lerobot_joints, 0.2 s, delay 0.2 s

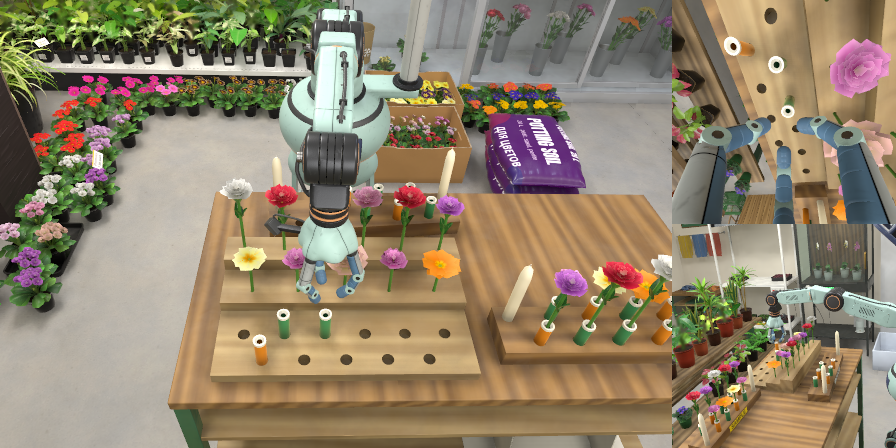R joints 3 60 31 0 77 -140, 716 -40 157, 11 -1 -99, -72 69 -8, 35, tips 0 -26 147, 22 13 147, -22 13 146. Torso joints 305. Base. Camera 1262 -60 820, -73 4 -69, 3 100 3
{"j1.pos": 3.1, "j2.pos": 60.2, "j3.pos": 31.1, "j4.pos": 0.2, "j5.pos": 76.9, "j6.pos": -139.6, "grip.pos": 25, "thumb_x.pos": 0.0, "thumb_y.pos": -25.8, "thumb_z.pos": 146.9, "index_x.pos": 22.1, "index_y.pos": 12.7, "index_z.pos": 146.8, "middle_x.pos": -21.9, "middle_y.pos": 12.5, "middle_z.pos": 146.4, "t1.pos": 304.7, "forward.pos": 0.0, "left.pos": 0.0, "turn_left.pos": 0.0}

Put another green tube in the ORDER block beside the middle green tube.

{"j1.pos": 3.0, "j2.pos": 63.1, "j3.pos": 31.3, "j4.pos": -0.1, "j5.pos": 74.3, "j6.pos": -139.7, "grip.pos": 25, "thumb_x.pos": 0.0, "thumb_y.pos": -25.9, "thumb_z.pos": 146.9, "index_x.pos": 22.1, "index_y.pos": 12.8, "index_z.pos": 146.7, "middle_x.pos": -22.0, "middle_y.pos": 12.7, "middle_z.pos": 146.3, "t1.pos": 304.8, "forward.pos": 0.0, "left.pos": 0.0, "turn_left.pos": 0.0}
